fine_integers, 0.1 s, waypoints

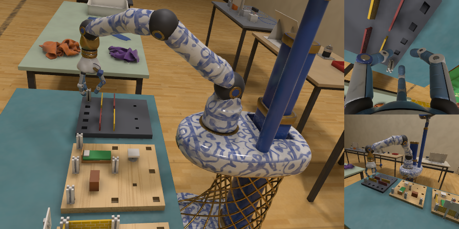R 574 -197 106, 2 1 -100, 100 0 2, 44, tips 0 -30 146, 26 15 146, -26 15 147. Base. Camera 497 920 692, -22 -83 -51, -98 17 15
57430,-19703,10606,22109,22199,347,4417,0,-2988,14619,2590,1485,14639,-2639,1536,14654,0,0,0

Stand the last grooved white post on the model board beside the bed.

57321,-25328,10567,21703,22105,850,4469,0,-2965,14618,2556,1474,14629,-2704,1561,14676,7,-17,0
